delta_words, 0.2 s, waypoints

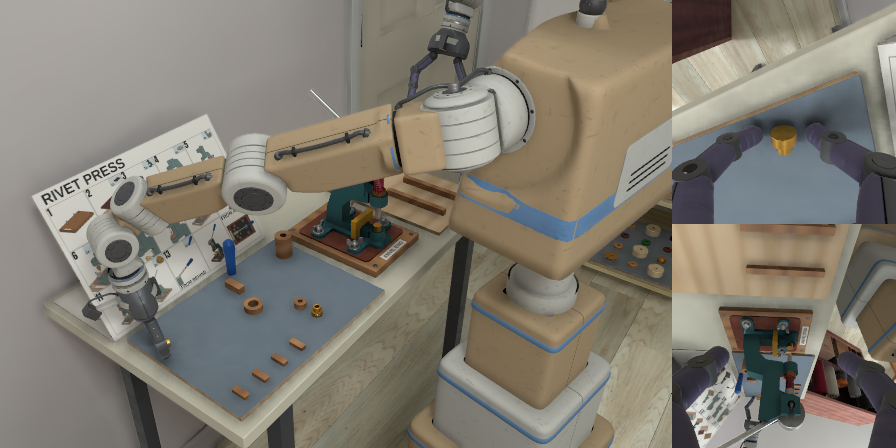R 212 591 1367, -27 89 -36, 80 0 -60, 89, tips 0 -53 146, 0 53 146. L -311 825 851, 14 99 7, -51 1 86, 35, tips 0 26 146, 0 -25 147. Base. Camera 853, 0 56 83, 100 0 0

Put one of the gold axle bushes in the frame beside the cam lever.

R right 0 tipaway 0 open 1i500500500 L down 2 tipaway 0t500501501i500500500 B500500500
